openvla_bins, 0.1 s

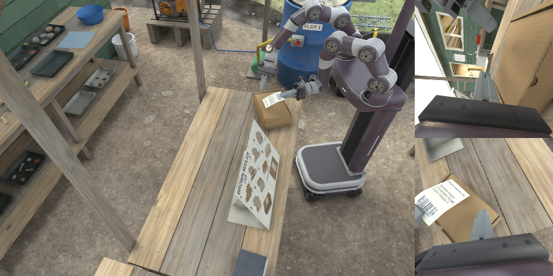R 322 -300 1724, -21 92 32, -87 -33 36, 0. L 426 -239 1648, -96 26 5, 21 63 75, 0. Base. Camera 1288, -8 -64 -76

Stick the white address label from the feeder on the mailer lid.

128 128 128 128 129 128 0 127 124 136 128 128 128 1 128 128 128
